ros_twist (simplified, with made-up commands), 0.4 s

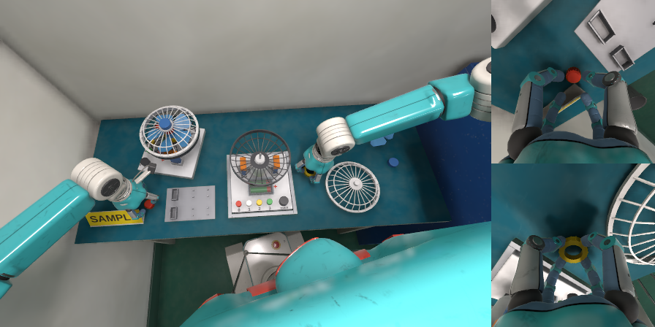R 351 -165 25, 0 1 -100, -97 23 0, 34, tips 0 -23 122, 24 0 122, 0 24 122, -23 0 122. L 395 348 48, 0 1 -100, -23 -97 -1, 39, tips 0 26 123, 26 0 123, 0 -26 123, -27 0 123. Base. Camera 168 91 694, 37 -9 -93, -29 -96 -2

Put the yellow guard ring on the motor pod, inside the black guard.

right_twist: {linear: {x: 0.000, y: -0.001, z: 0.199}, angular: {x: 0.01, y: 0.00, z: 0.47}}
right_gripper: {position: 0.019}
right_thumb: {thumb_x: 0.000, thumb_y: 0.000, thumb_z: 0.000}
right_index: {index_x: 0.000, index_y: 0.000, index_z: 0.000}
right_middle: {middle_x: 0.000, middle_y: 0.000, middle_z: 0.000}
right_ring: {ring_x: 0.000, ring_y: 0.000, ring_z: 0.000}
left_twist: {linear: {x: 0.000, y: 0.000, z: 0.000}, angular: {x: 0.00, y: 0.00, z: 0.00}}
left_gripper: {position: 0.040}
left_thumb: {thumb_x: 0.000, thumb_y: 0.000, thumb_z: 0.000}
left_index: {index_x: 0.000, index_y: 0.000, index_z: 0.000}
left_middle: {middle_x: 0.000, middle_y: 0.000, middle_z: 0.000}
left_ring: {ring_x: 0.000, ring_y: 0.000, ring_z: 0.000}
cmd_vel: {linear: {x: 0.000, y: 0.000}, angular: {z: 0.000}}
